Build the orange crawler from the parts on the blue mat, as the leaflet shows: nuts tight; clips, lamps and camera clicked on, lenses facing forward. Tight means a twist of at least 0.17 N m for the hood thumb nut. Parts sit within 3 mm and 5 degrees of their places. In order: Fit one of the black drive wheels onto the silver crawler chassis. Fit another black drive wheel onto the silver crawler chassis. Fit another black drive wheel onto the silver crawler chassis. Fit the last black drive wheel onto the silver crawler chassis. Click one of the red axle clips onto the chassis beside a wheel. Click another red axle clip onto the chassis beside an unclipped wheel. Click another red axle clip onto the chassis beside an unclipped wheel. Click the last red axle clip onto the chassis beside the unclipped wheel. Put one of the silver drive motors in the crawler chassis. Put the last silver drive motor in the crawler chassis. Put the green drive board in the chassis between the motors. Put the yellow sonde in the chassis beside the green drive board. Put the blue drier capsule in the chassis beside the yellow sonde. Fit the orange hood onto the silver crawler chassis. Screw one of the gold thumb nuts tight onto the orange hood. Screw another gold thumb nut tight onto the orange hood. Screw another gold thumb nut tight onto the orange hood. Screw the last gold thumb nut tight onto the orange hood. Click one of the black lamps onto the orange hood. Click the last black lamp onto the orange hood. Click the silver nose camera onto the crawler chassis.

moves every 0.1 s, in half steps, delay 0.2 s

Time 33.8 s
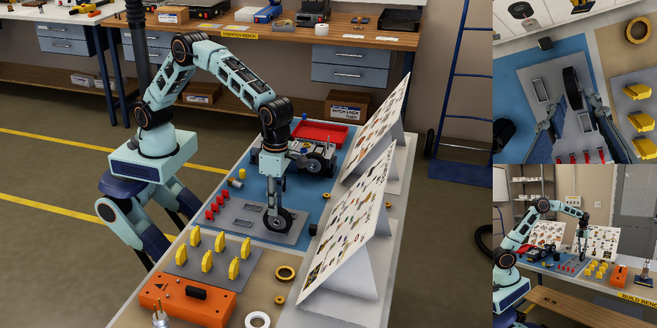C531 R517689506500600500463500407032e459595568

R500506500
hold
R500500500500500500468
hold
hold
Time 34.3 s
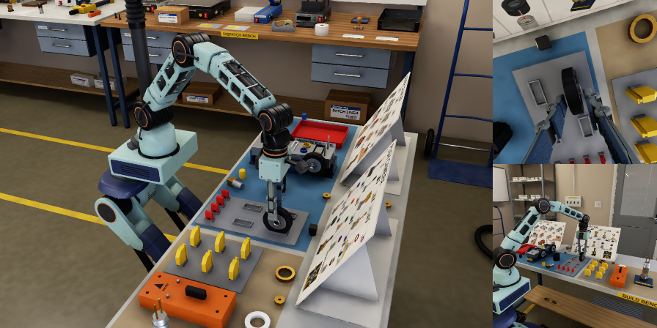C531 R516691506500600500463500407032e459596568

hold
hold
hold
hold
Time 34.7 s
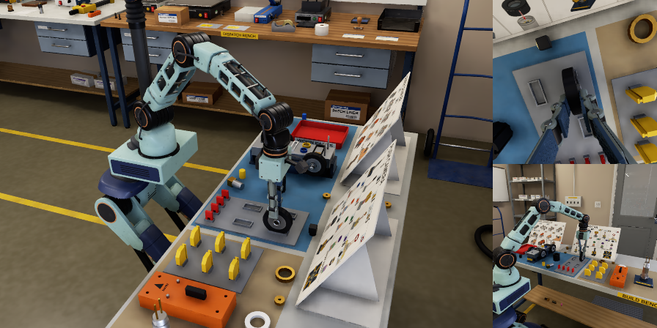C531 R516691506500600500463500407018e459596568

hold
R500470506
R503442518
R508446553
R511468588
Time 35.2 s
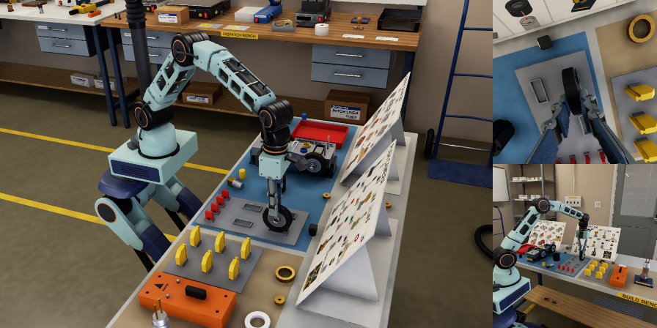C531 R517685507500600500463500407018e458594570

R514478606
R515476610501500502500
R518474605
R521474601
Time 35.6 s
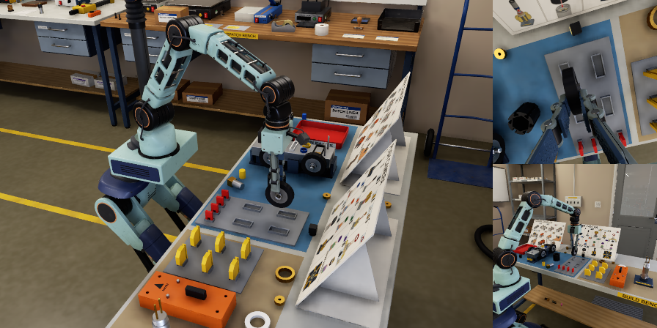C531 R519680526501600499463500407018e455587579

R523472603
R527470601
R531470602
R533472601
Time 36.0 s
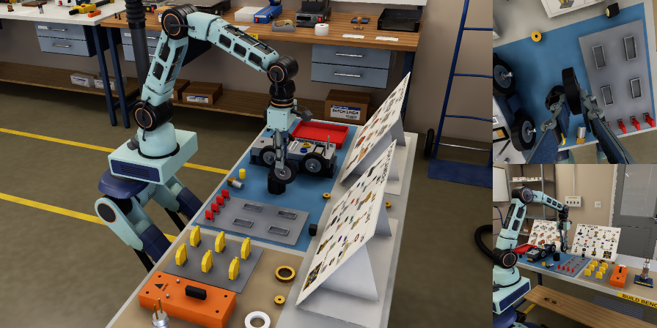C531 R524673551500600500463500407018e450581592

R538474597500500500500
R545474596
R550476594
R554480593
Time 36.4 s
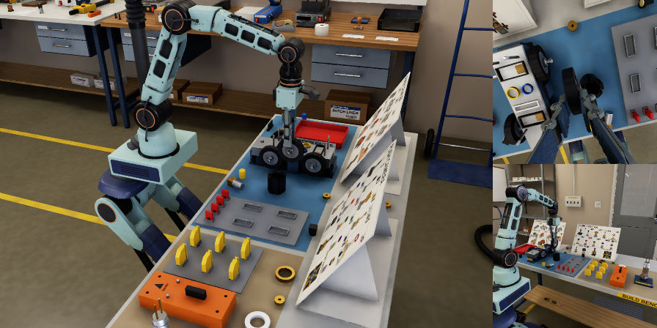C531 R531668570500600500463500407018e449579598

R559486589
R563490589
R567496588
R568504585
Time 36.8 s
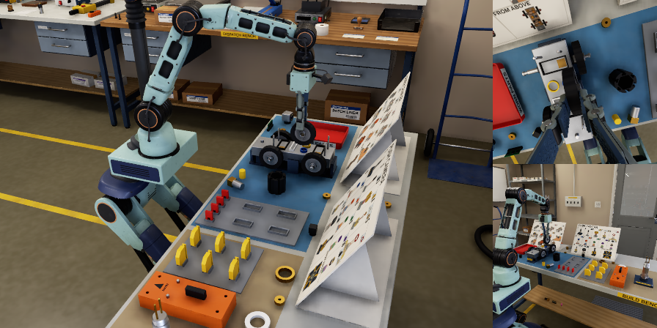C531 R545664593500600500463500407018e458583603

R567516583
R565528578
R557542563
R544552547
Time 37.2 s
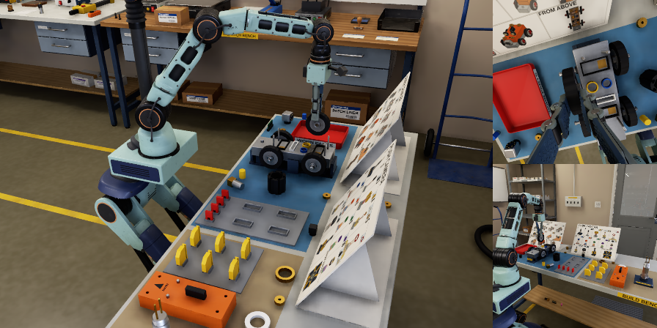C531 R559668611499600500463500407018e472592608

R525564525
R507568508
R499564498
R499556498
